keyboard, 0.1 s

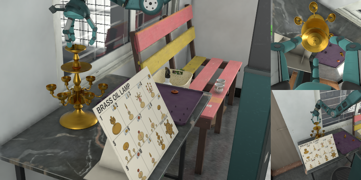R -214 367 1316, -1 100 -1, 49 1 87, 84, tips 0 -50 153, 44 25 153, -44 25 153. Base. Camera 718, 1 40 92, 100 -3 0

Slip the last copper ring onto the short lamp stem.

> d22 w11 q2 x21 thumb 0 4 0 index -4 -2 0 middle 4 -2 0
